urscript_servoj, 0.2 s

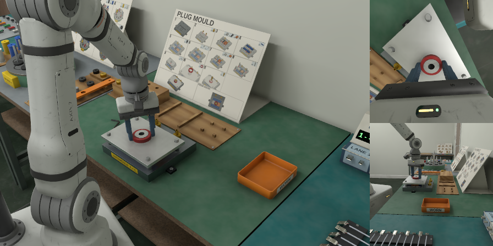R joints -39 7 131 0 42 -34, 341 225 76, 0 0 -100, -96 29 0, 54. Torso joints 365. Camera -23 -626 729, 43 71 -56, 84 -54 -4
servoj([-0.6781, 0.1140, 2.2898, -0.0069, 0.7389, -0.5932])
rq_move(131)
set_torso([0.365])

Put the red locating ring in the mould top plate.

servoj([-0.6781, 0.1190, 2.2925, -0.0070, 0.7311, -0.5930])
rq_move(153)
